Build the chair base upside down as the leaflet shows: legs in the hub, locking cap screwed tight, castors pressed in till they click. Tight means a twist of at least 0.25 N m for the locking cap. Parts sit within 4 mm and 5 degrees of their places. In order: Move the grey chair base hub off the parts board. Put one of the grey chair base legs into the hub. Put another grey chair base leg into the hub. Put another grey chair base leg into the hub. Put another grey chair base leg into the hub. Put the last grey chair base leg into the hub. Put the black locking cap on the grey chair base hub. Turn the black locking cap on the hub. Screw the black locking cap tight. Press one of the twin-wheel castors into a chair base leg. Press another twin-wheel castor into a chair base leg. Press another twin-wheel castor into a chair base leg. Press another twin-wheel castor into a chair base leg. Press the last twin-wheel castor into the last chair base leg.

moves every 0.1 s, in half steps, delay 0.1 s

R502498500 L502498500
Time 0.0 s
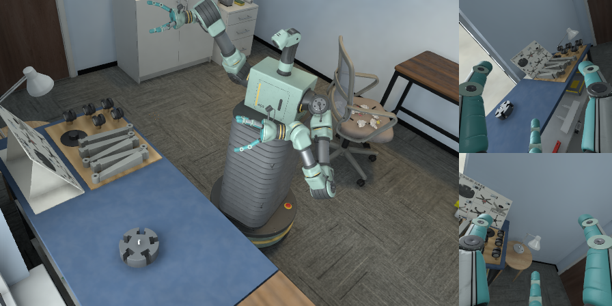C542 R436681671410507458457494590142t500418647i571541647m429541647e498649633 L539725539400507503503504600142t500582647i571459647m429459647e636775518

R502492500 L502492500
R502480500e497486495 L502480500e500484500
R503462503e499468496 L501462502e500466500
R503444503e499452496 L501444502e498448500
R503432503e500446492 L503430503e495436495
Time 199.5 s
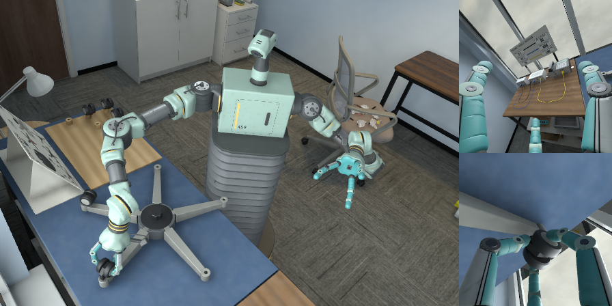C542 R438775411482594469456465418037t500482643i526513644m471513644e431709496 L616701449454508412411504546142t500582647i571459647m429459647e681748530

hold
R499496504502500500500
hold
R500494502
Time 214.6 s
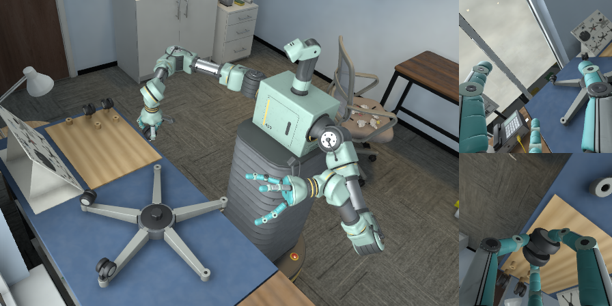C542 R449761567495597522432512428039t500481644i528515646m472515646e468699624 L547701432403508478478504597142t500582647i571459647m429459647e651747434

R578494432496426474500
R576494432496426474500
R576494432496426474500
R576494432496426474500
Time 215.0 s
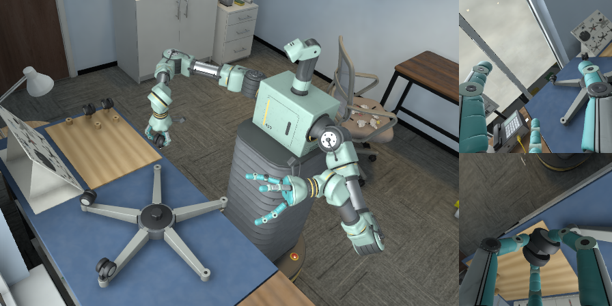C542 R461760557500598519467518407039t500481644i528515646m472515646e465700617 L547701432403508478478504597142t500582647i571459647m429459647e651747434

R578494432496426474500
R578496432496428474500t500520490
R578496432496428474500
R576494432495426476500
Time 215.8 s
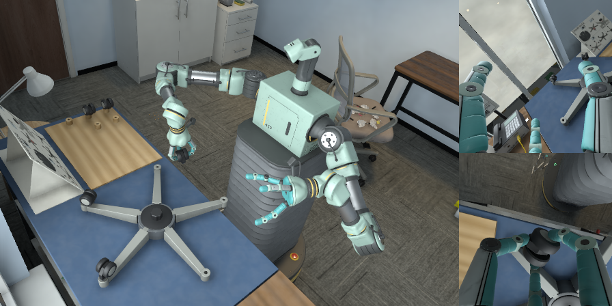C542 R484760535511598519548511413039t500480645i528515646m472515646e462703594 L547701431403508478478504597142t500582647i571459647m429459647e651747434

R578496432485428478500e507542417
R576496432483428477500
R575496434481428477500
R575496434481428477500
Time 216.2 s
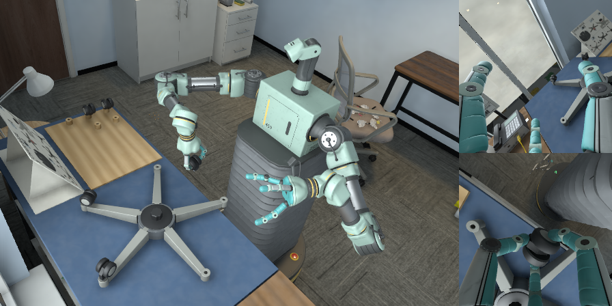C542 R496759524515597516578498438039t500480645i528515646m472515646e463708581 L547701431403508478478504597142t500582647i571459647m429459647e651747435

R575494434480428479500
R575494434480428479500
R575494434480428479500
R575494434480428479500e535550414
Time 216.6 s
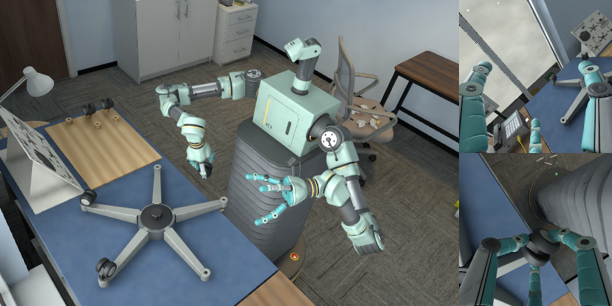C542 R508759513521597514595483473039t500480645i528515646m472515646e465714569 L547701431403508478478504597142t500582647i571459647m429459647e651747435

R575496434480428479500
R575496434480428479500
R575498434482428479500
R573504437482430479500e550532419
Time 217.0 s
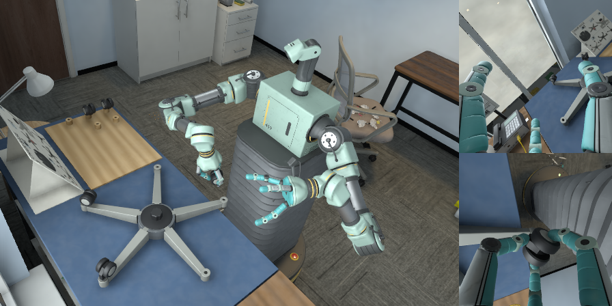C542 R520759503526596513595472513039t500480645i528515646m472515645e471721556 L547701431403508478478504597142t500582647i571459647m429459647e651747434

R556524454487448485500
R536540471490468489500
R517538490495484495500
hold
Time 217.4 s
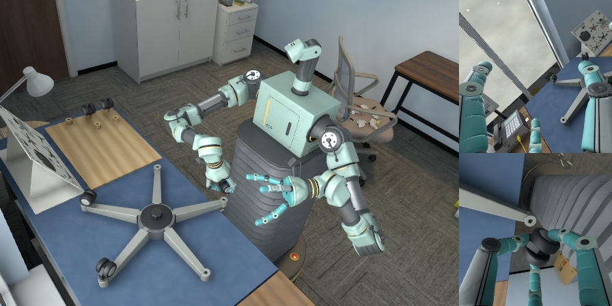C542 R528763495530594515585466540039t500480645i528515646m472515645e478727545 L547701431403508478478504597142t500582647i571459647m429459647e651747434

hold
hold
hold
hold
R500498502
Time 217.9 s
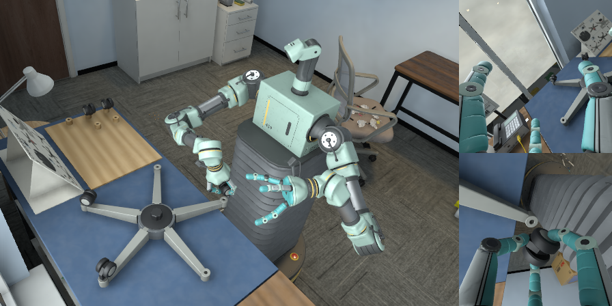C542 R529765495530594515584466542039t500480645i528515646m472515645e479730545 L547701431403508478478504597142t500582647i571459647m429459647e651747434

hold
R496500501
R491502502
R489504502
R487504503
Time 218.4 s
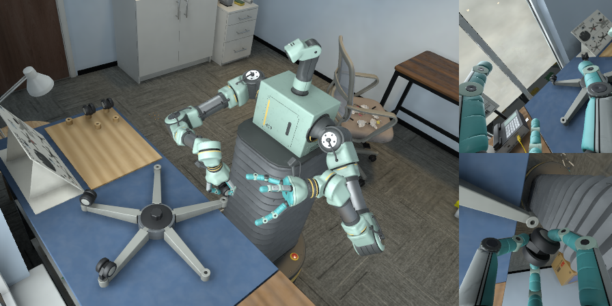C542 R528765495530594515584466542039t500480645i528515646m472515645e479730545 L547701431403508478478504597142t500582647i571459647m429459647e651747434

R487506501
R485506501t500520490i466484480m534484481
R485506501
R485506501
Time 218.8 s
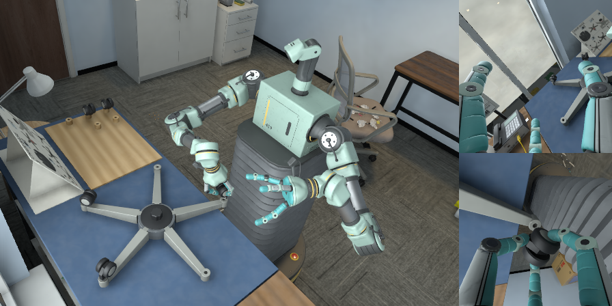C542 R526767494531594515584466542039t500480645i528515645m472515645e479731546 L547701431403508478478504597142t500582647i571459647m429459647e651747434

R489506502
R493510503
R497512503
R501512504
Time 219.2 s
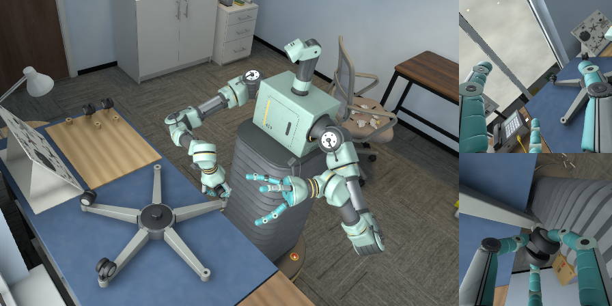C542 R524768494530594515584466542039t500480645i528515645m472515645e479732547 L547701431403508478478504597142t500582647i571459647m429459647e651747434

R501512502
R501512502
R500514502
R500514502
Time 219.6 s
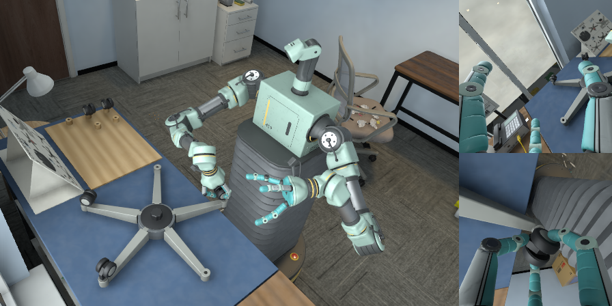C542 R524771494531594515584466542039t500480645i528515645m472515645e479734547 L547701431403508478478504597142t500582647i571459647m429459647e651747434

R500514502
R500514502
R500514502
R500512502
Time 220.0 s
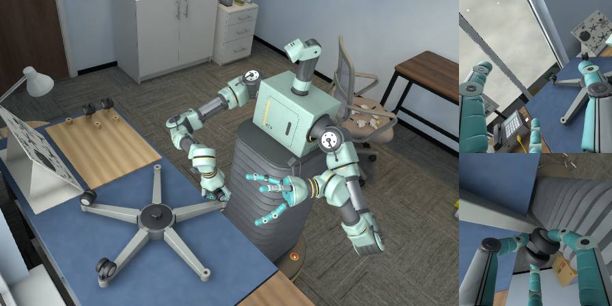C542 R524773494531594515584466542039t500480645i528515645m472515645e480736548 L547701431403508478478504597142t500582647i571459647m429459647e651747434

R500512502
R501512502
R501516504
R501520504
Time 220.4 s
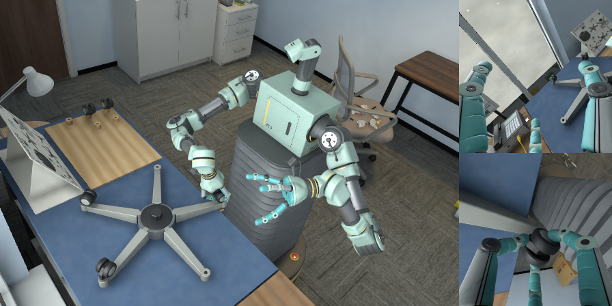C542 R524775494531594515584466542039t500480645i528515645m472515645e481737548 L547701431403507478478504597142t500582647i571459647m429459647e651747434

R501524504
R501526504
R501530504t500522488i468482484m532482483
R501498502
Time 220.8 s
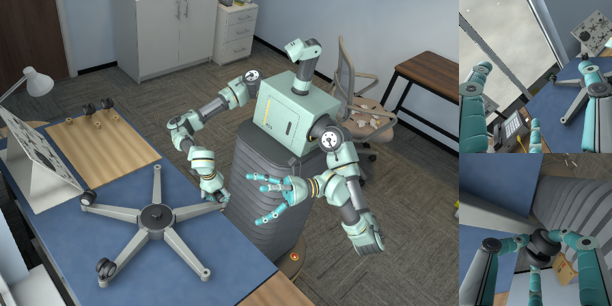C542 R524775494531594515584465542039t500482644i528516644m473516645e481738548 L548701432403507478478504597142t500582647i571459647m429459647e651747434

hold
R505492505
hold
hold
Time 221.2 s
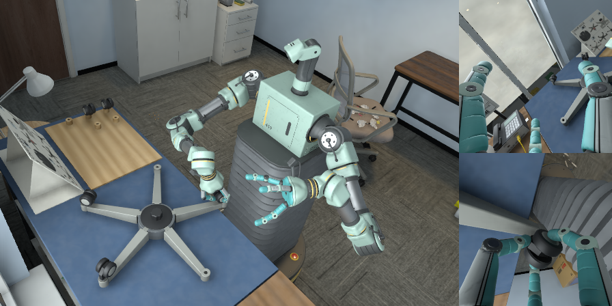C542 R524775494531594515584466542036t500484643i528514645m472514645e481737548 L547701431403508478478504597142t500582647i571459647m429459647e651747434

hold
R503492505
R503490505
R503488505
R503488505
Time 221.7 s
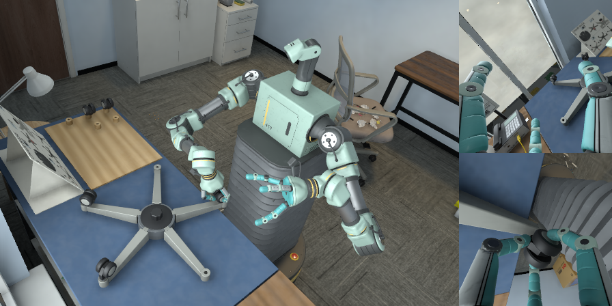C542 R524775494530594515584466542036t500483644i528514645m472513645e480737548 L547701431403508478478504597142t500582647i571459647m429459647e651747434

hold
hold
R503490503
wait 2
R501496502500500500500
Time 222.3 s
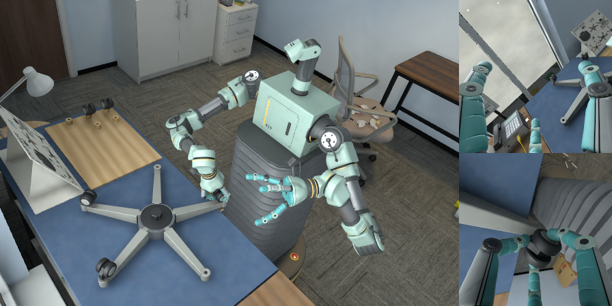C542 R524775494530594515585467542037t500482644i528513645m472513645e480736548 L547701431403508478478504597142t500582647i571459647m429459647e651747434

hold
hold
R501496504
R501496502t500521488i468485483m532485483
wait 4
Rt500511494i482492493m517492493
R501496504t500501500i499500500m501500500
Rt500499500i501501500m499501500
Rt500498500i502501500m498501500
Rt500497500i502502500m498502500
R500498502t500487500i506505500m494505500
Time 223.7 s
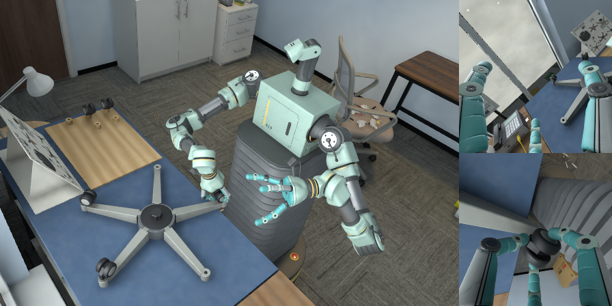C542 R524775494530594515585466542043t500479645i530514646m470514646e480736548 L547701431403508478478504597142t500582647i571459647m429459647e651747434

Rt500478500i510508500m490509500
Rt500482501i507506500m492507500
R500498502i502503500m497503500
Rm502500500
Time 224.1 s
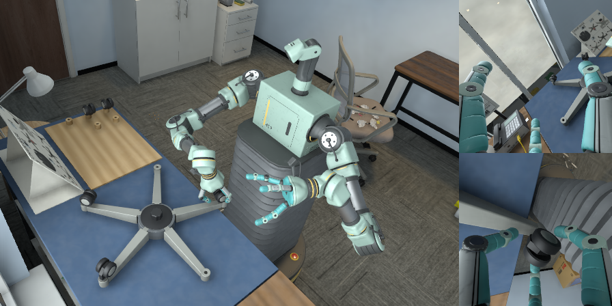C542 R524775494530594515585466542070t500459646i538521646m461522646e480736548 L547701431403508478478504597142t500582647i571459647m429459647e651747434

R501496504i498500501
R503492505
R501484502500500498500
R496472499
R490458498
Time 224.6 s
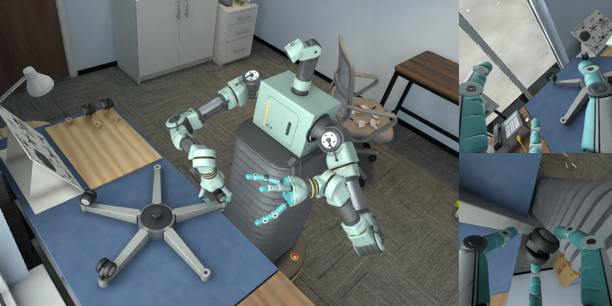C542 R524774494530594515584466541068t500458646i537521647m464521646e480736548 L547701431403508478478504597142t500582647i571459647m429459647e651747434

R488444497
R488438497
R492440498
R496454501
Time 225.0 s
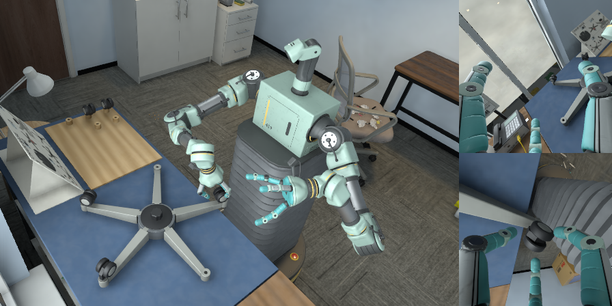C542 R522766493531594516584466541068t500458646i536521647m464521646e478729547 L547701431403508478478504597142t500582647i571459647m429459647e651747434

R498470501
hold
hold
hold
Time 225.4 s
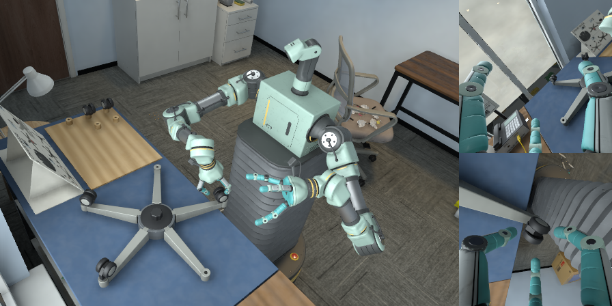C542 R522761493531594516584466541068t500458646i536521647m464521646e477724546 L547701431403508478478504597142t500582647i571459647m429459647e651747434

hold
hold
hold
R499500506
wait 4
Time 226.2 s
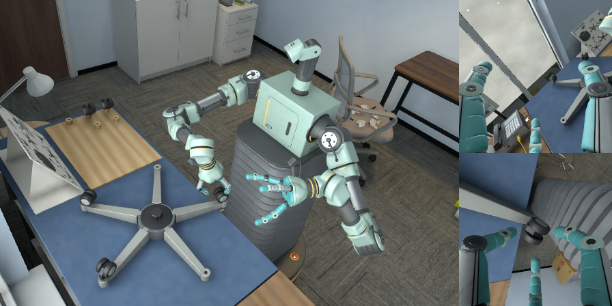C542 R522762493531594516584465541068t500458646i536521647m464521646e477724547 L547701431403508478478504597142t500582647i571459647m429459647e651747434

R483498519497506505500
R463496536493512511500e477502544
R431494564489520520500e460498581
R406492585487528528500e451492610
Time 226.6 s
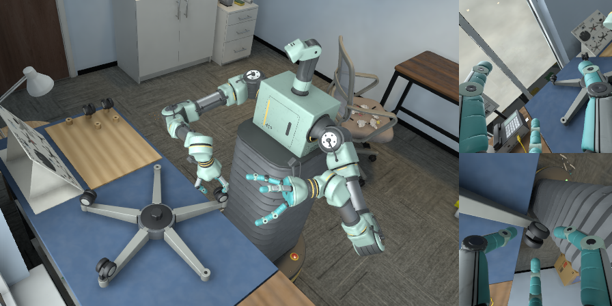C542 R518761496528595513587469539068t500458646i536521647m464521646e475724549 L547701431403508478478504597142t500582647i571459647m429459647e651747434

R388490601484532533500e447486635
R375490610483536535500e454486649
R372490614483538537500e462488660
R370490615483538537500e474488662
